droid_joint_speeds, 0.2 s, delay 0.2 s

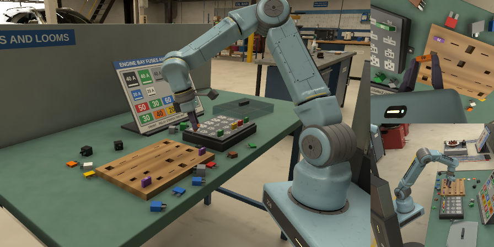R joints 73 32 59 110 -52 89 -9, 389 -206 112, -30 11 -95, 33 94 1, 28. Torso joints 481. Base. Camera 576 676 429, -16 -93 -33, -99 17 0

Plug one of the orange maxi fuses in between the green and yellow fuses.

[0.28, 0.25, -0.48, -0.31, -0.28, 1.25, -0.61, 0.75, 0.000, 0.000, 0.000, 0.00]
